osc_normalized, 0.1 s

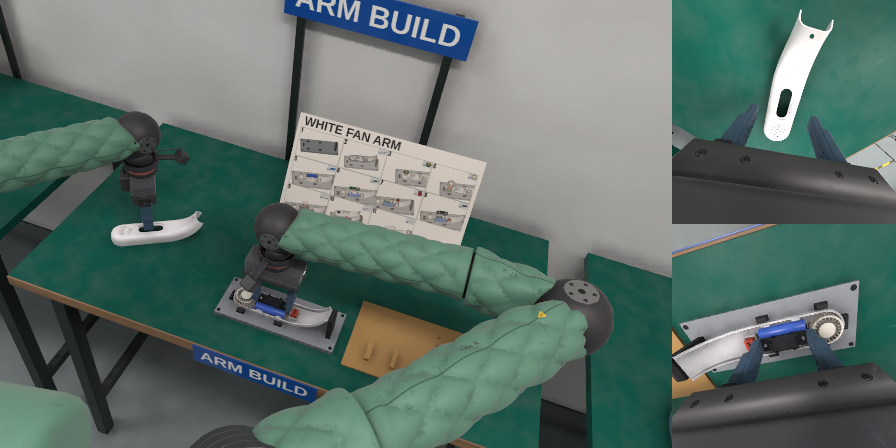R 511 -459 44, 0 0 -100, 67 74 0, 61. L 804 -272 73, 0 0 -100, -99 16 0, 70. Base. Camera -143 -172 964, 61 -38 -69, -41 -90 13

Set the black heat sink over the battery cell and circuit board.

[0.000, 0.000, 0.000, 0.000, 0.000, 0.000, -0.29, 0.000, 0.000, 0.000, 0.000, 0.000, 0.000, -0.26, 0.000, 0.000, 0.000]
